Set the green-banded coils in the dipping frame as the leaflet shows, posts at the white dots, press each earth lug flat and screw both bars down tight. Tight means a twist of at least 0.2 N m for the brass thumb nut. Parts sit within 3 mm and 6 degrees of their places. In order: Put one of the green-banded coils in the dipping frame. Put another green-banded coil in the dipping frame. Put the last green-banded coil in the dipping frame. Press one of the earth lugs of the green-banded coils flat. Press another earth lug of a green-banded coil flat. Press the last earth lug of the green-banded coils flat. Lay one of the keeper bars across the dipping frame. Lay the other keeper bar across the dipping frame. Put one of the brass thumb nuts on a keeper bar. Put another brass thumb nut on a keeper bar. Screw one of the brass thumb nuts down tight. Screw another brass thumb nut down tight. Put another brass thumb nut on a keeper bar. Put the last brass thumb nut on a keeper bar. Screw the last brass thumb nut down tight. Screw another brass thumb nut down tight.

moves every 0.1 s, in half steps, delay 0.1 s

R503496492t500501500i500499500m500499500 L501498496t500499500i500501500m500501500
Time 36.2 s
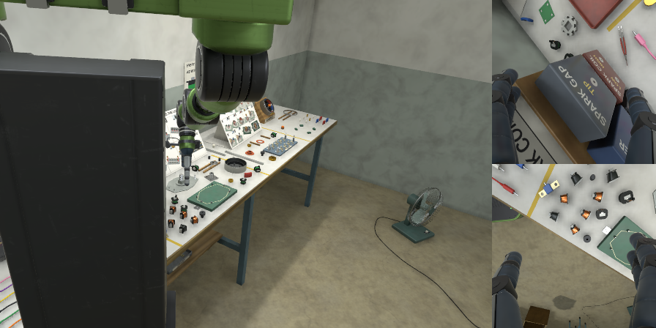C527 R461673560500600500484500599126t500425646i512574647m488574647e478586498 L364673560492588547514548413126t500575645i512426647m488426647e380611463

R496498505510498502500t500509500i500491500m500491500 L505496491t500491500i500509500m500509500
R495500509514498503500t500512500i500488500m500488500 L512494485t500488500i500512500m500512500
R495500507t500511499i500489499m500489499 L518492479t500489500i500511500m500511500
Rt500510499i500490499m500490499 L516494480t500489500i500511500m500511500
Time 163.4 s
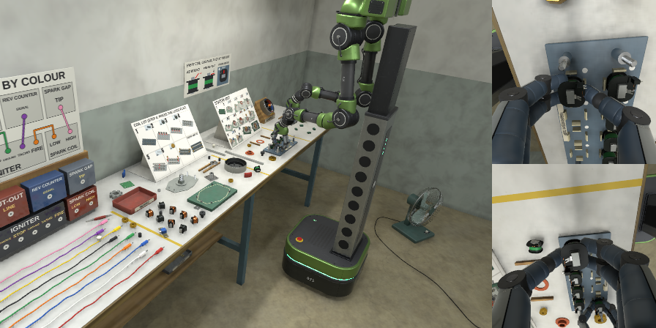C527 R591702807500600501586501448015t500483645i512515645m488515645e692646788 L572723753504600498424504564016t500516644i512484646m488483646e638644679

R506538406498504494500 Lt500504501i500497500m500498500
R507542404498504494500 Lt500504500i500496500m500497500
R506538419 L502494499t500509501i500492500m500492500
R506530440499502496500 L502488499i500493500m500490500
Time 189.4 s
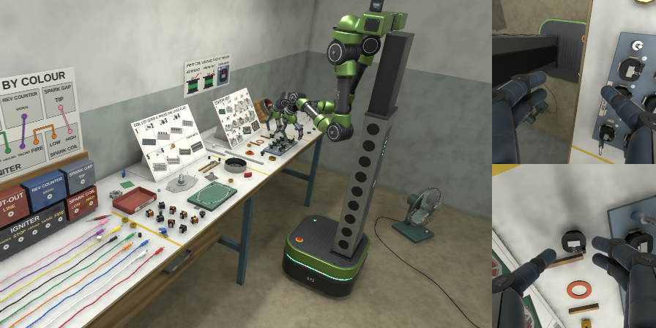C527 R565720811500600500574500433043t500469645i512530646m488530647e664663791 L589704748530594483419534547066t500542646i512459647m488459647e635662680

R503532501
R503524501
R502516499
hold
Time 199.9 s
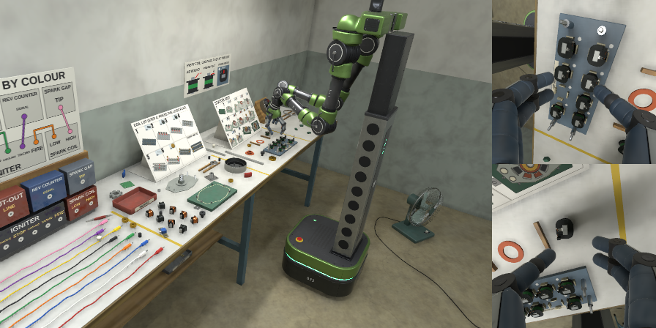C527 R564709821500600500568500573044t500469645i512530647m488531647e655660800 L566704768526595485412530536046t500532646i512469647m488469647e619664702

R578484627 L469502671496406536500t500497500i500501500m500502500
R587490639 L469510682499400537500t500492498i500506499m500506499
R588498640 L467518683503398537500t500499500i500502500m500503500
R582504630 L469524671506404534500t500497500i500503500m500503500
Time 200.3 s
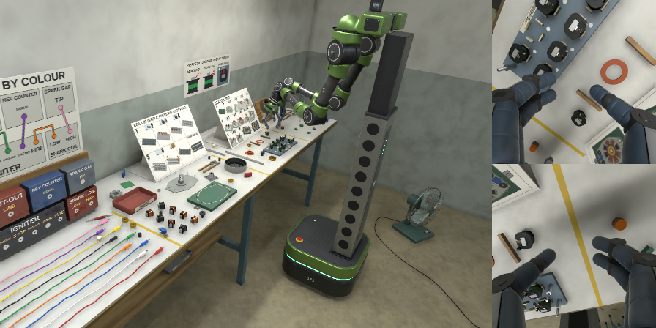C527 R575707840499600499568501573044t500469645i512530647m488531647e658660804 L561705795515599492402514488038t500527645i512472646m488472646e610659722

R574508614 L471524653508414529500t500493499i500506499m500506499
R557506586 L478520615508434521500t500501501i500500501m500500501
R538504558 L486514578506454515500
R522502532 L493508539503472509500m500497501
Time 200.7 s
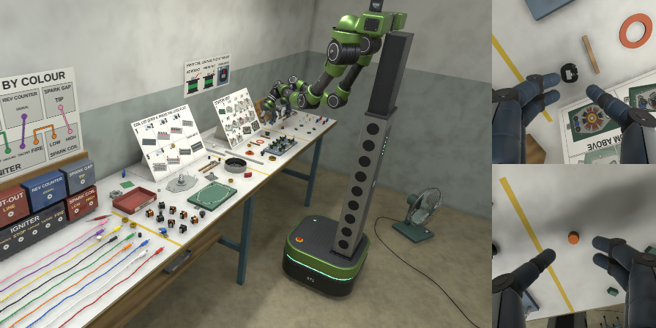C527 R587708859499600499568501573044t500469645i512530647m488531647e660659811 L556709820502600499417501444035t500526645i512474647m488474647e602643750

L497502516i500499500
hold
hold
hold
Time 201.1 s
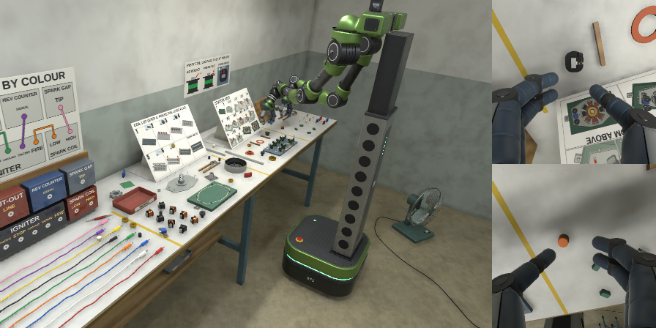C527 R588708861500600500568500573044t500469645i512530647m488531647e660659812 L555710822499600500421499439038t500528646i512473647m488473647e601640753

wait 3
R501498496 L501498496
hold
R501498496
hold
hold
L504508492502500499500
L507520489
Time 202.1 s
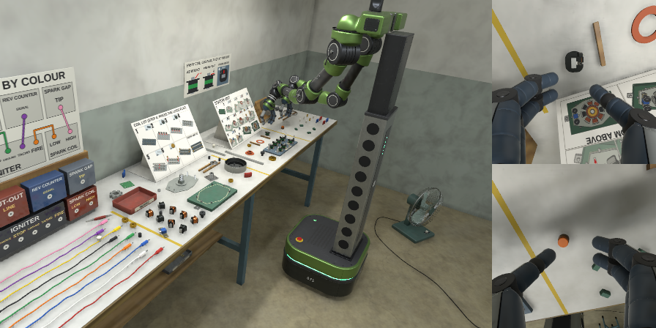C527 R588708861500600500568500573044t500469645i512530647m488531647e660659812 L555710822500600500420499439038t500528646i512473647m488473647e601641753

L511536483
L515548482
L515558482
L513558484
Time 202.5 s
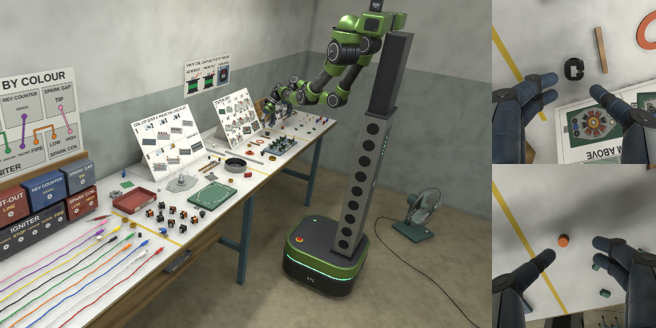C527 R588708861500600500568500573044t500469645i512530647m488531647e660659812 L557715820500600500420500439038t500528646i512473647m488473647e602642752

L507554489
L504544492
L501534496
L501522497
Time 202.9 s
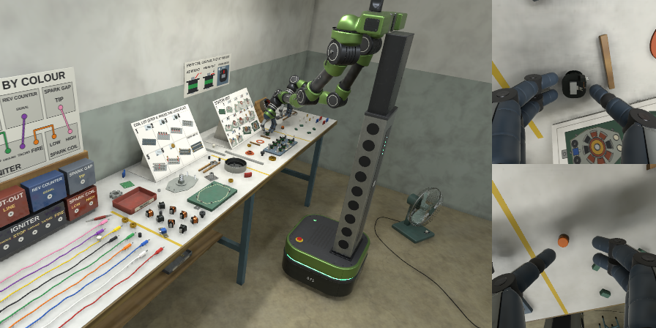C527 R588708861500600500568500573044t500469645i512530647m488531647e660659812 L558724819500600500420500439038t500528646i512473647m488473647e602642752

L501512497
hold
hold
hold
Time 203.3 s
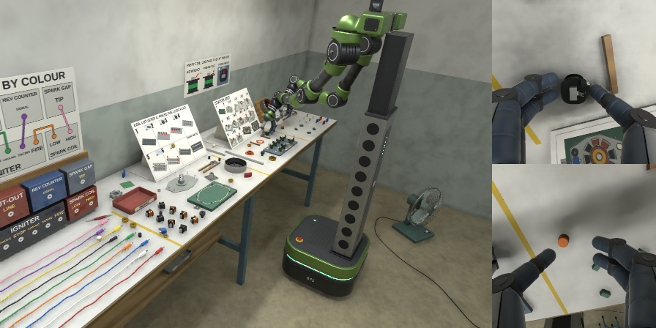C527 R588708861500600500568500573044t500469645i512530647m488531647e660659812 L558726819500600500420500439038t500528646i512473647m488473647e602640754

hold
Lt500491500i500509500m500506500
L501498497500502500500t500489500i500511500
Lt500494500i500505500m500506500
Lt500496500i500505500m500506500
Lt500498499i500502499m500502499
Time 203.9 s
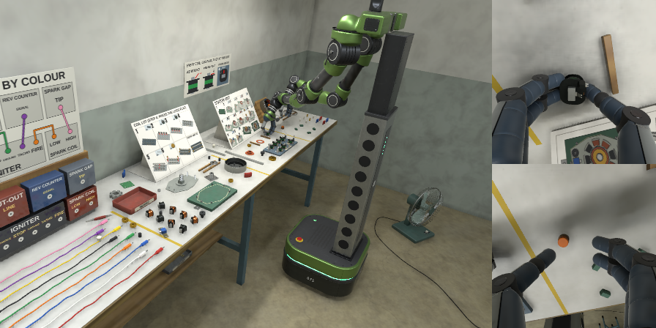C527 R588708861500600500568500573044t500469645i512530647m488531647e660659812 L558726819500600500420500440022t500519646i512480647m488480647e602641754

Lt500493497i500506498m500504498
Lt500489496i500508497m500507497
L501496496t500488495i500510497m500509497
L501492496i500510497
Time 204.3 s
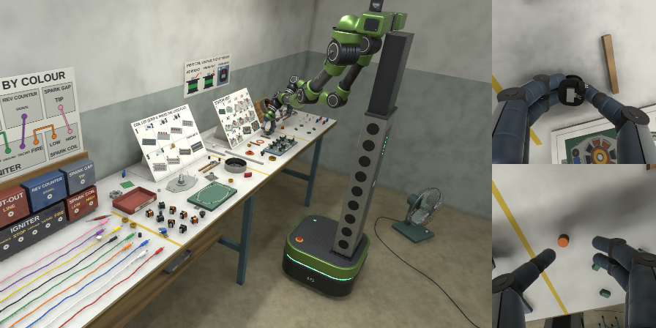C527 R588708861500600500568500573044t500469645i512530647m488531647e660659812 L558726819500600500420500440016t500516644i512482646m488482646e602641754

L501482496i500511497
L501464497t500491497
L501444497502498499500
L501426497
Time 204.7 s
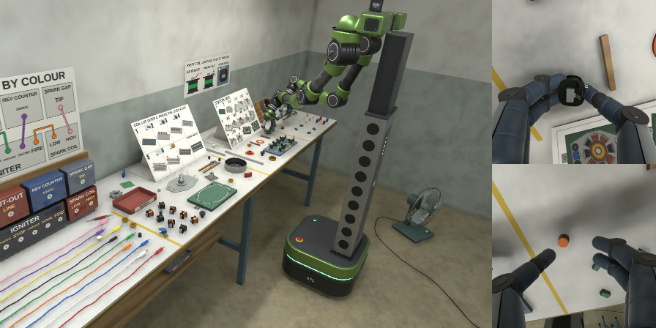C527 R588708861500600500568500573044t500469645i512530647m488531647e660659812 L558723819500600500420500440015t500515644i512483646m488483646e602642752

L501420496
L501430497
L501452496
L501472497
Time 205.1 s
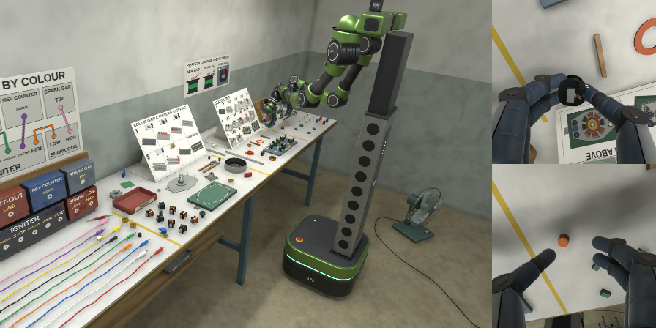C527 R588708861500600500568500573044t500469645i512530647m488531647e660659812 L558712819500600501420501439015t500516644i512483646m488483646e603645749

hold
hold
hold
hold
L509496484498510501500
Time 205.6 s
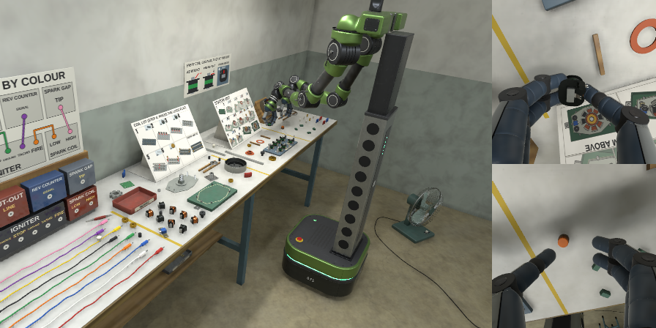C527 R588708861500600500568500573044t500469645i512530647m488531647e660659812 L558710819500600501420501439015t500516644i512483646m488483646e603645749

L518494468497524499500
L536490442497546499500
L552488415499566498500
R501496496 L568486390499588496500
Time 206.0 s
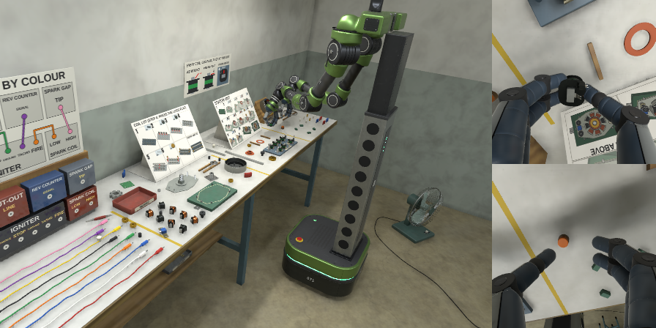C527 R588708861500600500568500573044t500469645i512530647m488531647e660659812 L561709814501600500413500451015t500516644i512483646m488483646e606649744

L580488369497602497500
L587496360497610497500
L586504358498612494500
L578508371498604494500
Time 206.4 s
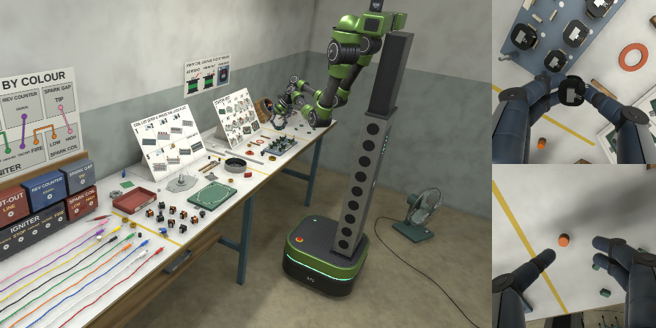C527 R588708861500600500568500573044t500469645i512530647m488531647e660659812 L573708795502600498400502502015t500516644i512483646m488483646e616661718

L568510388499590496500
L551508418499566496500
L535508445501544497500
L519504470501524497500
